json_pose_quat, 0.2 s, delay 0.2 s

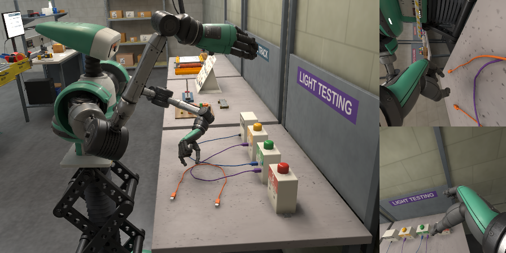R 493 -374 591, 38 72 -57, 92 -36 16, 96, tips 15 -12 123, 21 106 124, 4 106 125, -13 107 122, -28 104 102. L 375 -51 91, 13 -69 -71, 98 20 -1, 20, tips 16 -22 124, 15 -72 126, 6 -43 74, -10 -40 66, -22 -39 59. Base. Camera 350 -1302 733, 2 93 -36, 100 -4 -4
{"right": {"position": [0.493, -0.374, 0.591], "rotation": [0.197, -0.710, -0.531, -0.418], "gripper": 0.096, "thumb": [0.015, -0.012, 0.123], "index": [0.021, 0.106, 0.124], "middle": [0.004, 0.106, 0.125], "ring": [-0.013, 0.107, 0.122], "little": [-0.028, 0.104, 0.102]}, "left": {"position": [0.375, -0.051, 0.091], "rotation": [0.291, 0.584, 0.718, -0.245], "gripper": 0.020, "thumb": [0.016, -0.022, 0.124], "index": [0.015, -0.072, 0.126], "middle": [0.006, -0.043, 0.074], "ring": [-0.010, -0.040, 0.066], "little": [-0.022, -0.039, 0.059]}, "base": [0.000, 0.000, 0.000]}

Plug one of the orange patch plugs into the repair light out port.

{"left": {"position": [0.318, -0.127, 0.064], "rotation": [0.241, 0.711, 0.592, -0.293], "gripper": 0.021, "thumb": [0.016, -0.023, 0.124], "index": [0.015, -0.071, 0.126], "ring": [-0.010, -0.041, 0.066], "little": [-0.021, -0.039, 0.060]}}
